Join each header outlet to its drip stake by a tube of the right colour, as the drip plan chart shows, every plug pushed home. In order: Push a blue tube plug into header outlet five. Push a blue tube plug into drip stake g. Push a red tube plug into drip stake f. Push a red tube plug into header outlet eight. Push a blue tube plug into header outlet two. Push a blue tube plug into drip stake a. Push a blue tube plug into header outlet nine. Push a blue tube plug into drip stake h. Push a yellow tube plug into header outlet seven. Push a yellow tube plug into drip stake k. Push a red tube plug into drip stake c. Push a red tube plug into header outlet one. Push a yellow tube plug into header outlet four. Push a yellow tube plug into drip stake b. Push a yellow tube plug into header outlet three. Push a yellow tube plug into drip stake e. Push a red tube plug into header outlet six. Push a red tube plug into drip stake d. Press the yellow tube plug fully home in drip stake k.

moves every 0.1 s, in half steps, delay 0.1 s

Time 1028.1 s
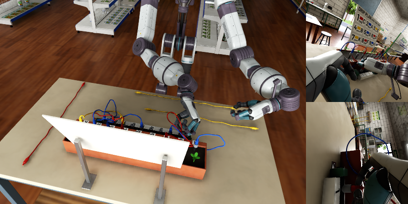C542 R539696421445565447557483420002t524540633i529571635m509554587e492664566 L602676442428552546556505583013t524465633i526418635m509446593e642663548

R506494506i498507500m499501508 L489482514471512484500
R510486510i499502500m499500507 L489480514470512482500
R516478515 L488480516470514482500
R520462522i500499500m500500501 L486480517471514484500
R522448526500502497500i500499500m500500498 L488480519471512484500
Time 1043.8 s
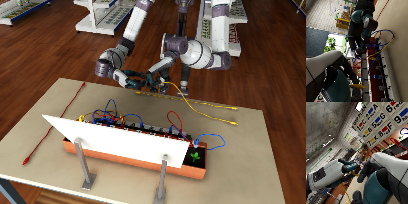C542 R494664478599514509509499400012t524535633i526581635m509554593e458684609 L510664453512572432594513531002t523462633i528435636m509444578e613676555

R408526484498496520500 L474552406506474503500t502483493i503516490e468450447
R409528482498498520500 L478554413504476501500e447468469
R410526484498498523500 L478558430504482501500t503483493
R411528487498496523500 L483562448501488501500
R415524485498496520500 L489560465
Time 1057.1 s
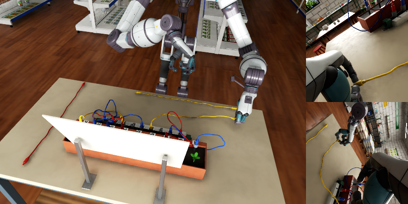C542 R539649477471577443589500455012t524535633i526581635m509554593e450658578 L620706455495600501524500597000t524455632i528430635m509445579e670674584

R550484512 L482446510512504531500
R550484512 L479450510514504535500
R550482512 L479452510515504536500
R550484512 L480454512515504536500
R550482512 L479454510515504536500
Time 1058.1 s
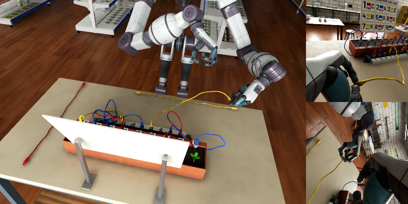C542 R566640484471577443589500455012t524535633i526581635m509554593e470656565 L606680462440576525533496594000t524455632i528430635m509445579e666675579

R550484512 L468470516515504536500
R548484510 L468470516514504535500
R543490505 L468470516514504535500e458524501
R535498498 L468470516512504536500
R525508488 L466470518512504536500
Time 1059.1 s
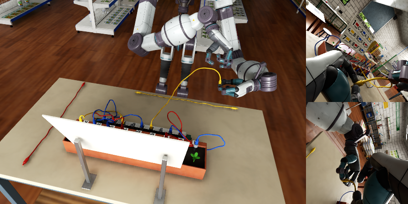C542 R583641480471577443589501455012t524535633i526581635m509554593e485654558 L587661472411516542543499590000t524455632i528430635m509445579e645686581

R511520477 L478482512509504522500
R512518478 L485488507506502517500
R508514483
R505510489 L497500500
hold
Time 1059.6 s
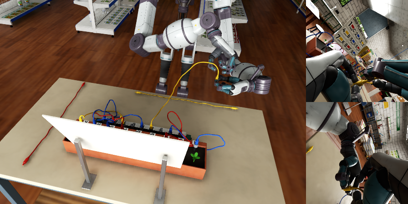C542 R585645475471577443589500455012t524535633i526581635m509554593e488655558 L583656474410500544544501590000t524455632i528430635m509445579e637689583

hold
hold
hold
hold
R500508497494500500500 Lt503489495m500499500
R497518494487500499500
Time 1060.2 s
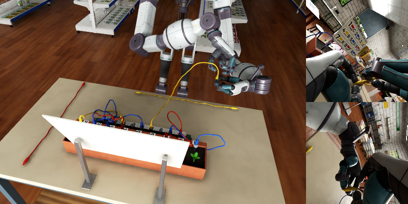C542 R586646474471577443590500455012t524535633i526581635m509554593e488655558 L583656474410500544544501590000t524455632i528430635m509445579e637689582

R497528492477498498500
R496532490473496496500
R497530492476496496500
R497522494480498498500
R500512497
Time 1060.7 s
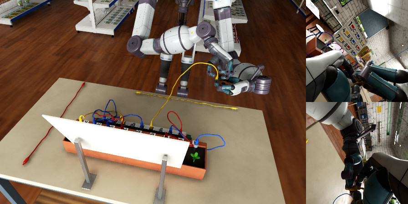C542 R585652472474566430590491458012t524535633i526581635m509554593e482662565 L583656474410500544544501590000t525455632i528430635m509444579e637689583

R500506500496500499500 L501500501501500501500
hold
hold
hold
hold
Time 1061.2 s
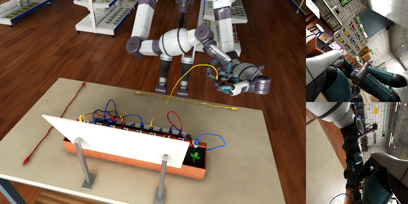C542 R585653471475562426590488458012t524535633i526581635m509554593e481664567 L583656474410500544544500590000t525455632i528430635m509444579e637689583

hold
hold
Rt500503500i500496500
Rt500504500i500495500
Rt500504500i501495500
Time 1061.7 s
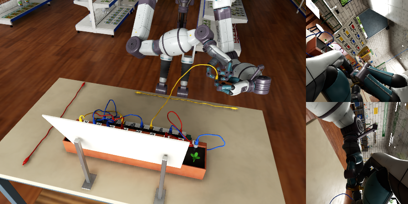C542 R585653471475563426590488458011t524536633i526580635m509554593e481664567 L583656474410500544544500590000t525455632i528430635m509444579e637689583

Rt500498500i501495500
Ri501495500
Ri500495500
Ri500495500
Ri500495500
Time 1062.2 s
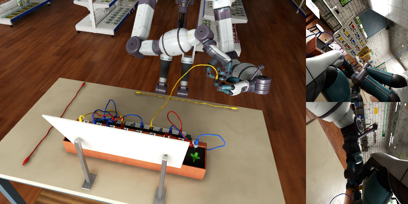C542 R585653471475563426590488458007t524535634i527572636m509554593e481664567 L583656474410500544544500590000t525455632i528430635m509444579e637689583

Ri501495500
Ri501495500
Rt500502499i500498499
Rt501508497i501494496m500500498
Rt501514495i502489493m500499496
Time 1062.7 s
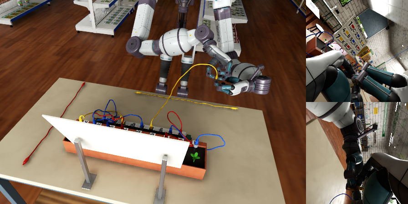C542 R585653471475563426590488458005t524535633i528567636m509554593e481664567 L583656474410500544544500590000t525455632i528430635m509444579e637689583

Rt502517493i503486491
Ri503486492m500500496
Rt502516494i503486492m500500496
hold
Ri503485492m500500496
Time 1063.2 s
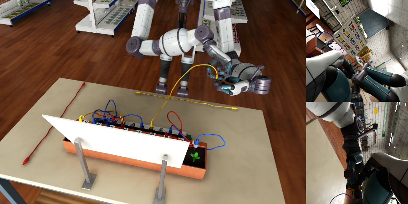C542 R585653471475563426590488458001t524539632i528566635m509555589e481664567 L583656474410500544544500590000t525455632i528430635m509444579e637689583

Lt504489496i501512493
hold
Rt502517493m500500496
hold
hold
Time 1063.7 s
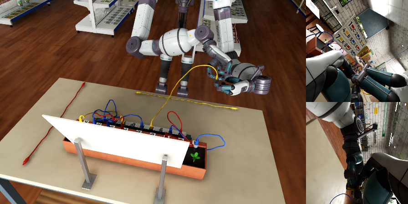C542 R585653471475563426590487458001t524539633i528565635m509555585e481664567 L583656474410500544544500590000t525456633i527430635m509444579e637689583

Rm500500496
Lt503489495i502511493
Lt501495498i501505497
Lt500501500i500501500
Li500499500
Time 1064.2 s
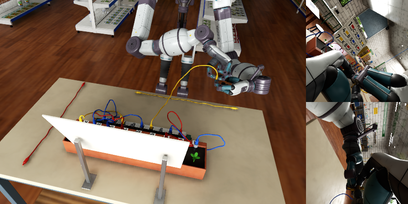C542 R585653471475563426590487458001t524539633i528566636m509556580e481664567 L583656474410499544544500590000t525456633i527430635m509444579e637689583

hold
Lt501501500i500499500
Li500499500
Lt500506500i499494499m500500501
Lt500510500i499489499m500501507
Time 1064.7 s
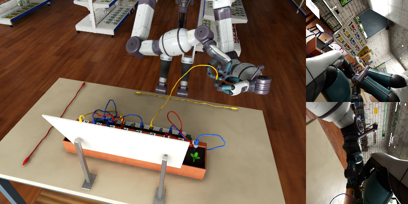C542 R585653471475563426590487458001t523539633i528566636m509556580e481664567 L583656474410499544544500590002t525458633i527428635m509444579e637689583

Lt500507500i499491500m500500507
Lt499502500i499496501m500500507
Lm500500507
Li500501500m500501506
R499496499 L501500499m500501505
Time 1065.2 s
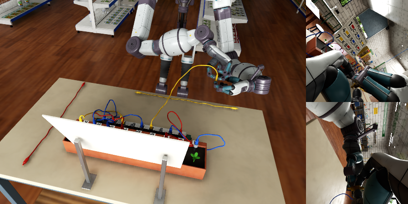C542 R585653471475562426590487458001t523539633i528566636m509556580e481664567 L583656474410500544544500590013t524465633i526418635m509445588e637689583

R498492496 L504502496
R491488486501502499500 L511502494
R481488471501506499500 L517504491
R465494450504512498500 L521504490
R450504430506516497500 L522504488
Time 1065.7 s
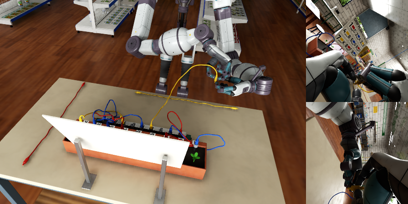C542 R583651468474563427589487457001t523539633i528566636m509556580e481662566 L585657473410500544544500590012t524465633i526419635m509446593e638688582

R441512419506518494500 L522506485499500499500
R440514415506520494500 L521506481
R440514415504520496500 L518508476498500496500
R440514415504520496500e504476479 L513512469498500493500
R438516414504520496500 L508516463497500492500
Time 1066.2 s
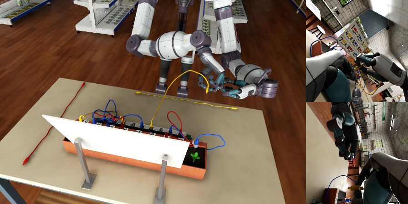C542 R568654448464568436580487441001t523539633i528566636m509556580e482658562 L591658469410501544544501590012t524465633i526419635m509446593e641686578

R438514414504520496500 L503514459494498492500
R438514414506518494500 L505516457496498490500
R438514414506518494500 L505516457494498489500
R440514415504518496500 L506514459494498489500
R441518419504518496500 L505516457496498490500
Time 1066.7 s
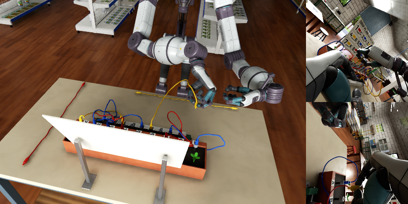C542 R551658425457574448567488427001t523539633i528566636m509556580e486651555 L592663458411510544544501590012t524465633i526419635m509446593e642680568

R452522429503516497500 L505516457496498490500
R462528442501510499500 L505516457496498490500
R475536457500506500500 L506516459494498489500
R482542469e503484491 L506516459494498489500
R490540476e493478490 L505514457494498489500
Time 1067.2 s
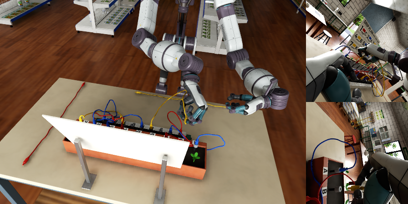C542 R539666408453576456558489419001t523539633i528566636m509556580e493643549 L594668446411519542543501590012t524465633i526419635m509446593e642672558

R489534473e497478489 L503514459496498490500
R492528473e504478487 L503516459496498490500
R494522475e504472484 L503518462496498490500
R497508477e501468484 L503508467497498492500
R497502483e500472489 L504506479498498493500
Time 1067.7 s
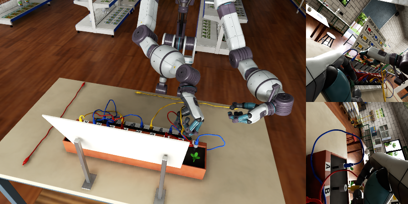C542 R536675401452576456557489419001t523539633i528566636m509556580e493636546 L595673435413528541542501591012t524465633i526419635m509446593e642664548

R498506493e500486494 L503506491498498496500
L500502497
hold
hold
hold
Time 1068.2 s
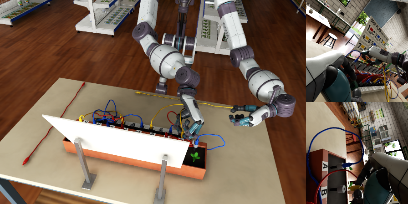C542 R536675398452576456558489419001t523539633i528566636m509556580e493632544 L595673432414531539542500591012t524465633i526419635m509446593e641661546

hold
hold
R499504499496500502500
R498510496493500504500e496500502
R498514496492500506500e494496500
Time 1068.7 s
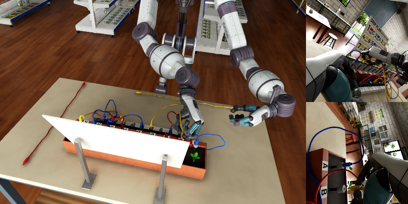C542 R536676398452575454558488419001t523539633i528566636m509556580e493633544 L595674432414531539541500591012t524465633i526419635m509446593e641661546

R498508493492500506500e496494499
R497510497496500504500
R500512500
R500506500
R500506500
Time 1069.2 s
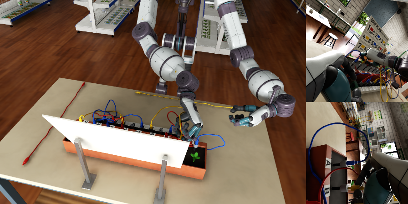C542 R535678397449571451558487420001t523539633i528566636m509556580e493632544 L595674432414531539541500591012t524465633i526419635m509446593e641661546

R500508500
R500508500
hold
hold
R499508499
R499510499501500501500e501490496
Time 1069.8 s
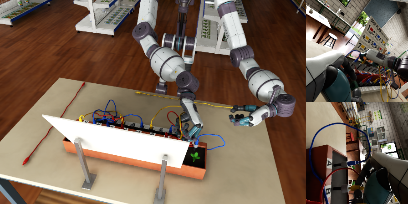C542 R535679397449571451558486420001t523539633i528565636m509556580e493633544 L595674432414531539541500591012t524465633i526419635m509446593e641661546

R497514497504500501500e501484493
R497514497e501486493
R497518497e498494496
R494520497e497496497 L500500497
R494524497e499496499
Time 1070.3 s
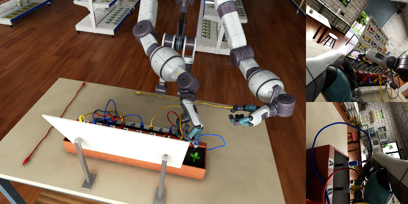C542 R536681397449571452558488420000t522540632i528566636m509556579e494629543 L595674432414531539541500591012t524465633i526419635m509446593e641661546

R494520497e499494499
Re499496499
R496514499
R496508499
R497504497
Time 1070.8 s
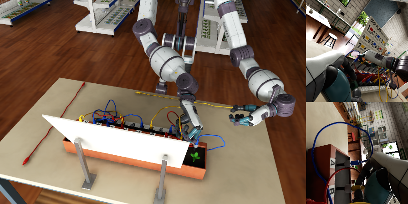C542 R536682397449572452558488420000t522540632i528566635m509556579e493628542 L596674433414531539541500591012t524465633i526419635m509446593e641661546

R497500497
R496496499499500501500
hold
R499498499
hold
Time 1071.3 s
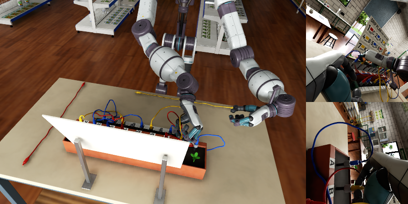C542 R535681397449571452558488420001t523539633i528565636m509556580e492628542 L596674432414531539541500591012t524465633i526419635m509446593e641661546

hold
R500500500
hold
hold
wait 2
Rt503515494i503487492 L503500503496502496500
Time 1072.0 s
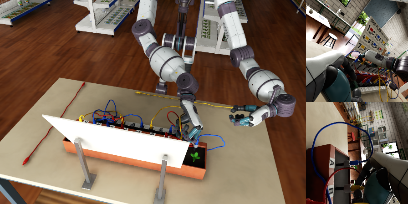C542 R535681397449571452558488420001t523539633i528565636m509556580e492628542 L595673432414531539541500591012t524465633i526419635m509446593e641661546

Rt502507497i501498496m500499505 L506496506490504493500
Rt501499500i499511499m500498509 L513490510484506490500
Rt501496501i498515500m500499511 L517488514478510485500
R504498501t500495501i498515500m500500511 L519484515474512481500
R506498503t500496501i499508501m500501509 L519484518474512481500
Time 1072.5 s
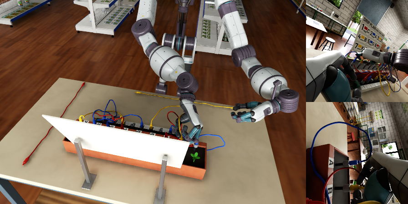C542 R535680397449571452558488420008t524537633i526577635m509554588e492628542 L598671434420545539547509588012t524465633i526419635m509446593e644661546

R509496505t500498500i500502500m499502507 L520486516471512481500
R513490510t500500499 L520484516471514481500
R519482512 L519480518471514481500
R526476514t500501500m500500499 L520480519471514481500
R529474516m500499498 L520482519471512481500
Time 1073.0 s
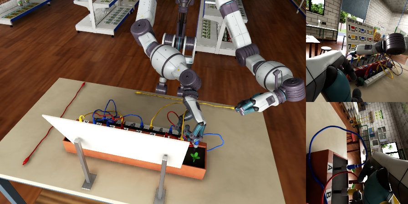C542 R539677399449571452558488420013t524535633i526582635m508555597e491628542 L604668439434568532559521578012t524465633i526419635m509446593e651660549

R532472516m501499497 L520482519473512482500
R534472519 L520484519473514482500
R539472523 L519484518473514479500
R545472529m500500499 L519484518473512479500
R548472534 L518484522473512482500
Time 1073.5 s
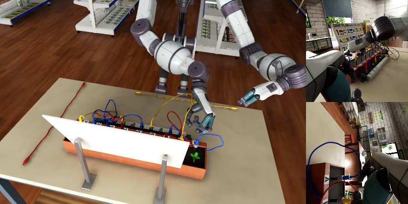C542 R548670405449571452558488420012t524535633i526582635m509554594e491627542 L610664443452586517572528563012t524465633i526419635m509446593e658660553

R546472544e493498499 L520484522473514482500
R538470553 L519482521471514481500
R527470564 L517484519471512481500
R520472574 L517486519471512481500
R513472576 L519486521473512479500
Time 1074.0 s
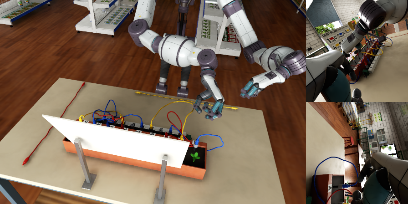C542 R558662419449571451559487420012t524536633i526582635m509554593e487628543 L616660448469595497584529547012t524465633i526419635m509446593e666660559

R512474572 L520486522474514481500
R508482555e478502506 L520486522473514482500
R505490535 L519488521471512481500
R502494516 L519488521471512481500
L520488519471512481500
